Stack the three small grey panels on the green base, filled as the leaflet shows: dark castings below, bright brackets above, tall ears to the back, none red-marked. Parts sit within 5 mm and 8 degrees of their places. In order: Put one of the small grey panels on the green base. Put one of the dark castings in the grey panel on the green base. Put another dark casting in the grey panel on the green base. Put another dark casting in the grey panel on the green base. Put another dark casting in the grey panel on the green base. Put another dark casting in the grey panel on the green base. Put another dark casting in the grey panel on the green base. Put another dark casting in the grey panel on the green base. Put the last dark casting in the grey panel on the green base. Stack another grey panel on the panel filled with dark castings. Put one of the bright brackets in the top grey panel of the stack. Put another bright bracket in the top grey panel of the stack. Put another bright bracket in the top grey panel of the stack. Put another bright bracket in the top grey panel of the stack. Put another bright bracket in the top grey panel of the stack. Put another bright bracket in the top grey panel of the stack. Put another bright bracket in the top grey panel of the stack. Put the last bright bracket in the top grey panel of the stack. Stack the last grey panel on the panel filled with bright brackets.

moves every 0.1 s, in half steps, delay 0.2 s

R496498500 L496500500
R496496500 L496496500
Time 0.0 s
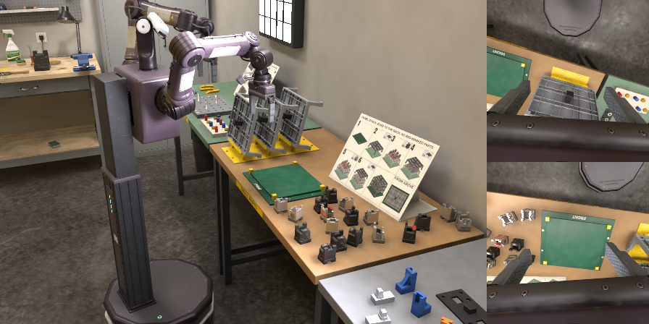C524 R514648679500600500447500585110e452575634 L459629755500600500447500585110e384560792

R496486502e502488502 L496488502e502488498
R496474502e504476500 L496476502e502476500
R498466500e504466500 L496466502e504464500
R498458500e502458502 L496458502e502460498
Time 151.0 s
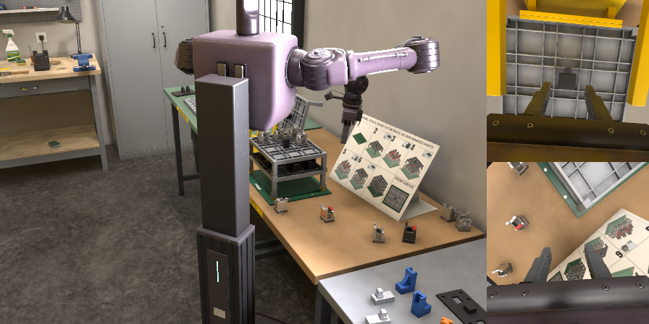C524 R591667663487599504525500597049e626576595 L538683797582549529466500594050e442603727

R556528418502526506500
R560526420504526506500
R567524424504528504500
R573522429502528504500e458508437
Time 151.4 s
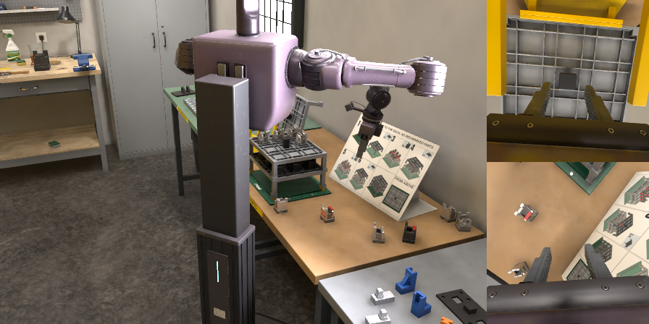C524 R603673644483598509545500589049e620586567 L538683797582549529466500594050e443603727

R577520435502526504500e471496460
R582520443504526504500e480494475
R589516454504526504500
R595512464504528504500
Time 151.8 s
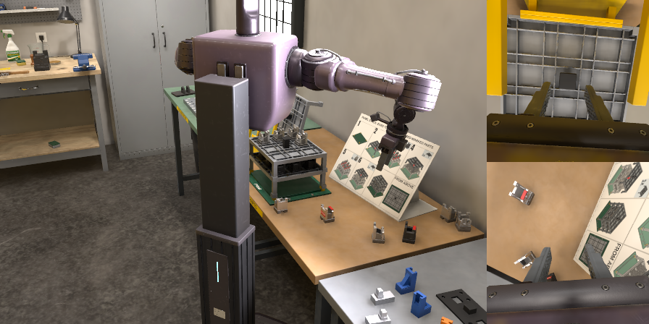C524 R621679627481597516564500577049e608589550 L538683797582549529466500594050e443603727

R600508479506528504500
R603504493506526502500
R602506503504526502500
R602510509506528502500
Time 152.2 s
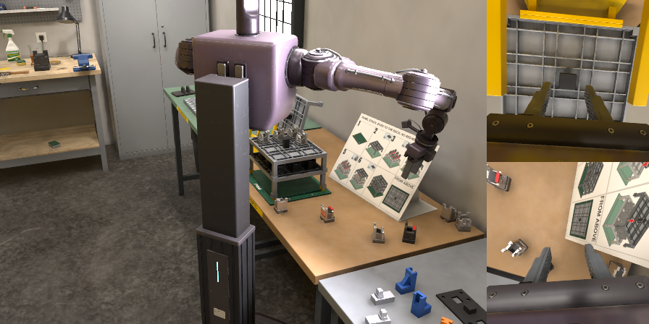C524 R643682621481595524579500562049e611587554 L538683797582549529466500594050e443603727

R598522511506528502500
R592538510506526500500
R578558509506524500500
R562574506504522500500
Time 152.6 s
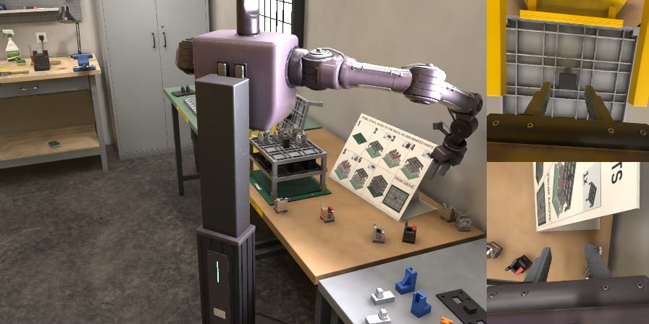C524 R666686623484594531590501544049e620587567 L539683797582549529466500594050e443603727

R540582503502514498500
R520580501
R504564498
R496542498
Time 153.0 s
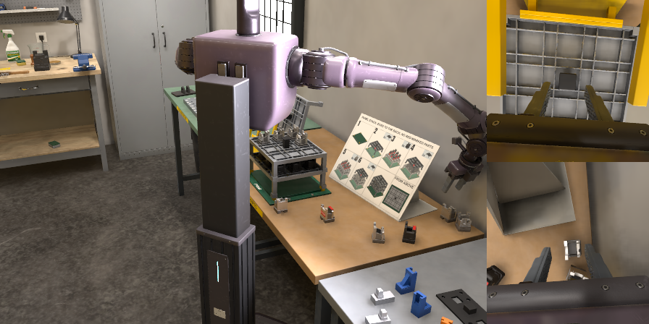C524 R678701624487593535594500533049e624591579 L539683797582549530466500594050e443603727

R496520498
R496504498500500500500
hold
R496498500
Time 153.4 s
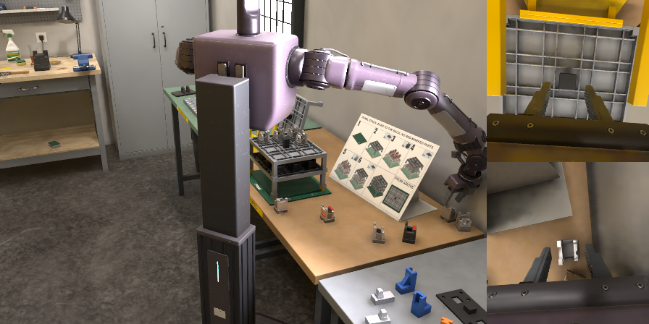C524 R679711624488593536594500533049e624597585 L538683797582549530466500594050e443603727

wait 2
R496498500
R494496502
R492496501
hold
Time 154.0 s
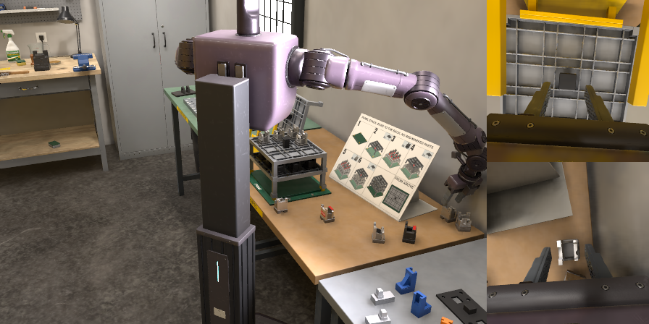C524 R679711624487593535594500533049e624597586 L539683797582549529466500594050e443603727

hold
R498496500
R498500500
R498518500
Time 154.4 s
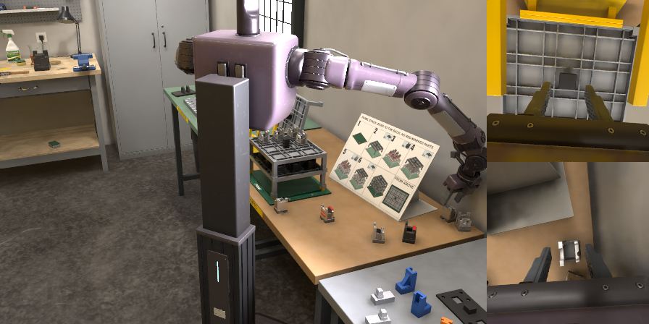C524 R679711625487593535594500533049e624597585 L538683797582549529466500594050e443603727

R498534500
R498536500
R496530500500502498500
R496516498
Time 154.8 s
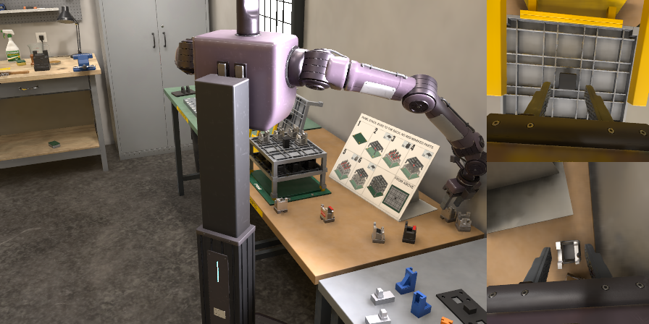C524 R679716625487593535594500533049e624601588 L538683797582549529466500594050e443603727

hold
R496496498500500500500
R496496500500500500473
hold
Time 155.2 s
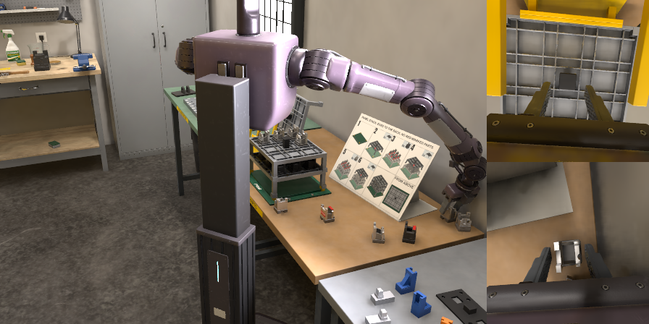C524 R679720625488593536595500532049e624604589 L538683797582549529466500594050e443603727

hold
hold
hold
hold
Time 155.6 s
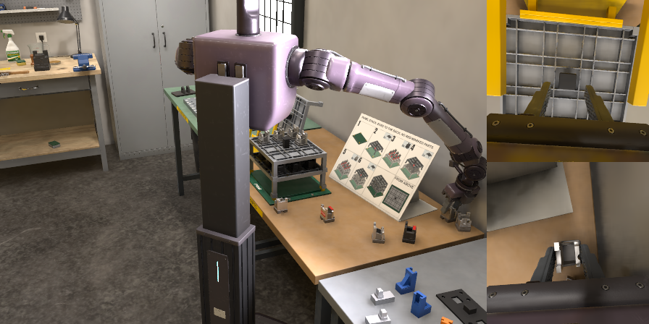C524 R679720625488593535595500532033e624604590 L539683797582549529466500594050e443603727

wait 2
R498478500500502500500
R498456500500506500500
R500434500500518500500
R494422498500530500500
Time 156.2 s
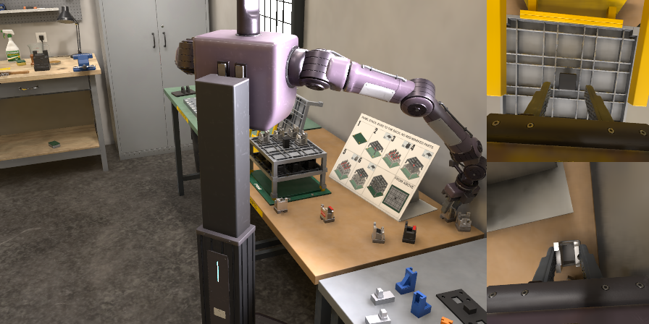C524 R679718625488593535595500532033e624603589 L539683797582549529466500594050e443603727

R471428490502536500500
R445446482502536500500
R427466477500536500500
R422484475500536500500
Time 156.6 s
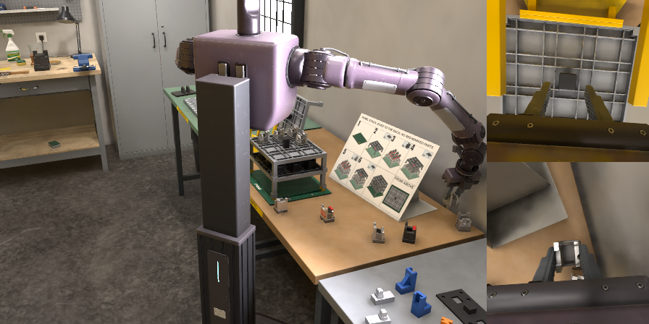C524 R677704624496593537599500512033e622591574 L539683797582549529466500594050e443603727

R419496476502536500500e460488437
R419502476502536502500e460492443
R419504478502536502500
R417504478500536500500
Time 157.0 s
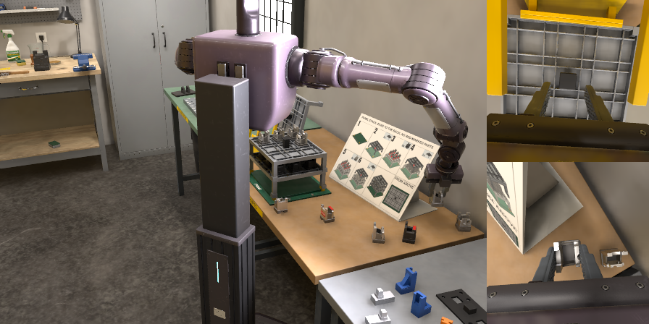C524 R661700618507593537599499484033e613585556 L538683797582549529466500594050e443603727

R415500488500536500500
R416494500500536500500
R417488512500536500500e483502483
R420484523500536500500
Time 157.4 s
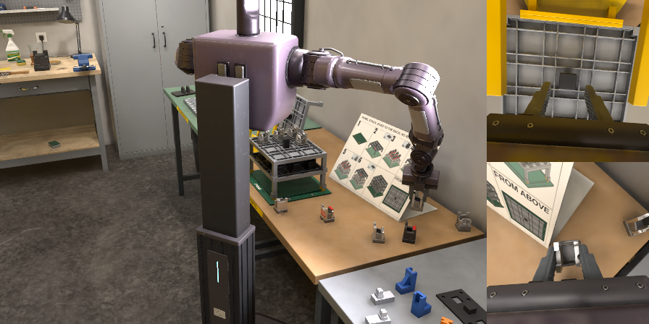C524 R643702615516593534590500457033e605582546 L539683797582549529466500594050e443603727

R426480533502536500500e511498511
R427480537502536502500
R433476546500536502500
R440472550500536500500
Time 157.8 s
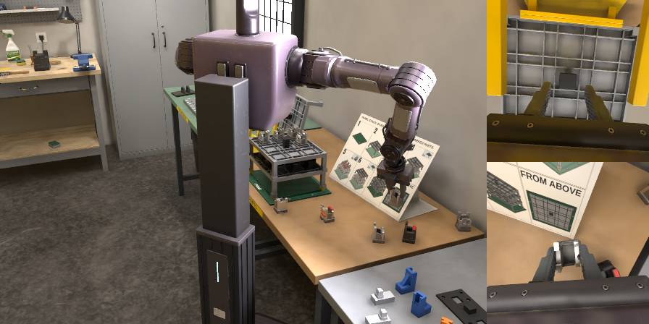C524 R624698620526593527572500431033e604581545 L538683797582549529466500594050e443603727

R444472550500534500500
R446474550500534500500
R454474551500534500500
R459474549500532500500
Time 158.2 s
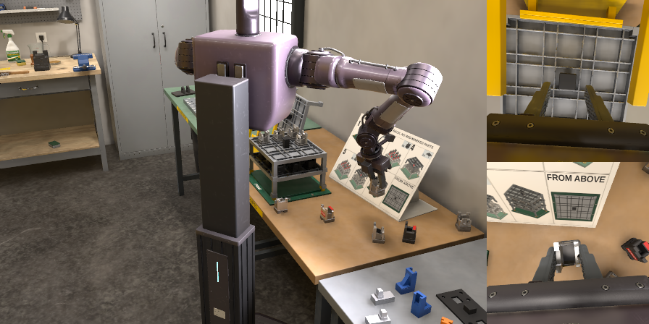C524 R612693631531593520551501414033e615586558 L538683797582549529466500594050e443603727

R461474547498530500500
R459472547498530500500
R455472549498534500500e516506677
R448472551500536500500e497476690
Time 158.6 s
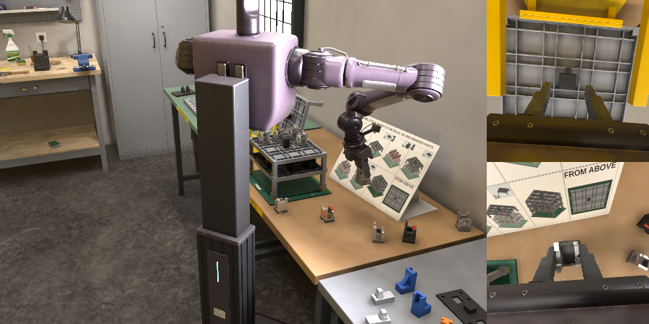C524 R604688641534593513533501406033e624590581 L539683797582549529466500594050e443603727

R448470551498536498500e475446687 Le506506500
R449466549496536498500e453436665
R440468550498538500500e440438638
R439472546500538500500e432440616
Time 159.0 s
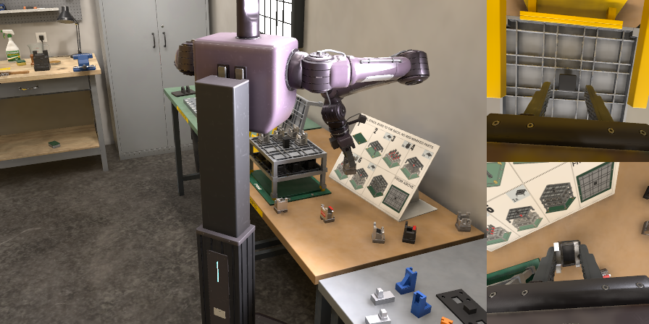C524 R592682654537593502505501400033e622581627 L538683798582549530466500594050e442603727

R439470546500538500500e425438597
R437472546500538500500e418438583
R435472544500538500500e415442568
R433472544502536500500e414446556
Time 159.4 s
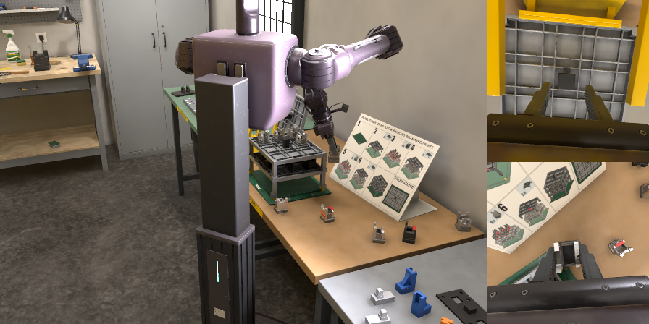C524 R579676665536593491476500403033e605568650 L538683798582549529466500594050e442603727

R431472541502536500500e413450546
R429474537500536500500e421464537
R427476535500538502500e432480529
R427476535502538502500e436488526
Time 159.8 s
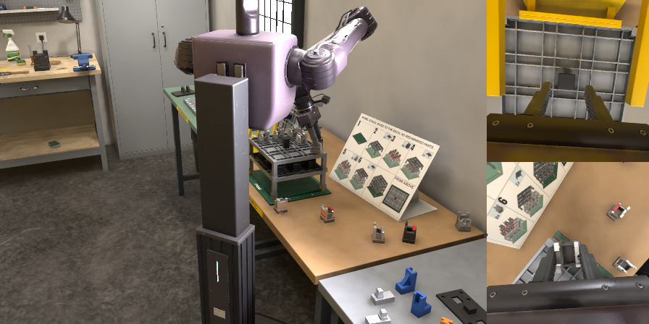C524 R564670675533593481450501413033e587558660 L538683798582549529466500594050e442603727

R428478533502536500500e442502526
R426482533500536500500e448514527
R424486533500536500500e440510524
R423494535500536500500e436512522
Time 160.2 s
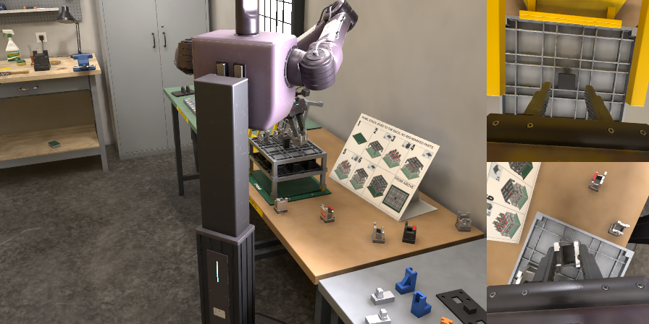C524 R549666682527593474430501429033e578556664 L538683798582549529466500594050e443603727

R424502533500536500500e442526522
R434518528502534500500e454542523
R448532523502532500500e467546520
R469536512500522502500
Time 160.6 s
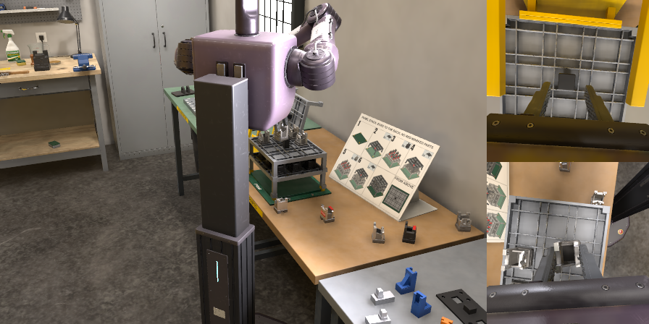C524 R532665691519592467413500451033e565560669 L538683798582549529466500594050e442603727

R488532503500510502500
R498518498
hold
hold
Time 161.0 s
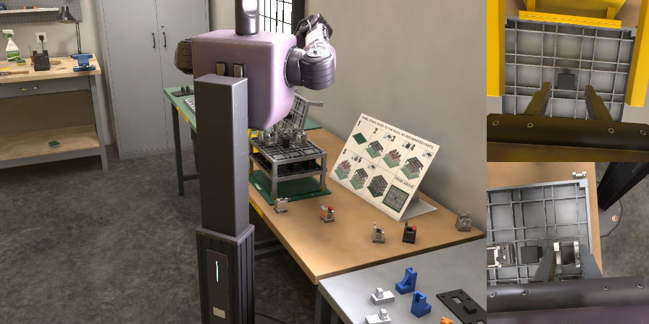C524 R524673695513593464406500466033e560568672 L538683798582549529466500594050e443603727

hold
hold
hold
R502498496
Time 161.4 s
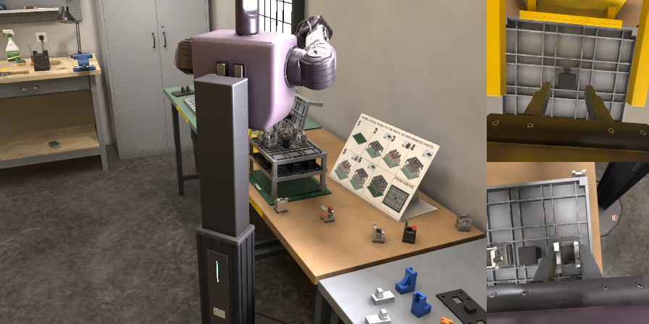C524 R524674695513593465406500466033e560569673 L538683798582549529466500594050e443603727

R506498494
hold
R502498494
R500498494500500498500
hold
